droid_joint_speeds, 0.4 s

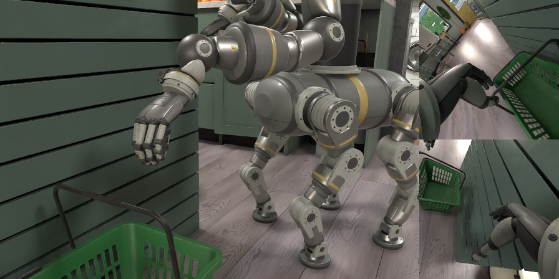R joints 9 -1 -44 143 -45 -75 25, 431 -14 626, 0 0 -100, 100 0 0, 81, tips 13 -10 103, 18 89 104, 3 90 105, -11 90 102, -24 88 86. L joints 49 19 6 89 -2 -55 32, 702 389 481, 4 3 -100, -85 -52 -6, 24, tips 13 -21 105, 18 -57 105, 3 -57 105, -10 -58 102, -23 -60 92. Torso joints 29. Camera 835 998 677, -35 -90 -26, -93 36 0

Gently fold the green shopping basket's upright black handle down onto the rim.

[0.00, 0.00, 0.00, 0.00, 0.00, 0.00, 0.00, 0.00, 0.000, 0.000, 0.000, 0.000, 0.000, 0.000, 0.000, 0.000, 0.000, 0.000, 0.000, 0.000, 0.000, 0.000, 0.000, 0.41, -0.18, 0.01, -0.76, -0.40, 0.33, 0.28, 0.70, 0.000, 0.000, 0.000, 0.000, 0.000, 0.000, 0.000, 0.000, 0.000, 0.000, 0.000, 0.000, 0.000, 0.000, 0.000, 0.000]
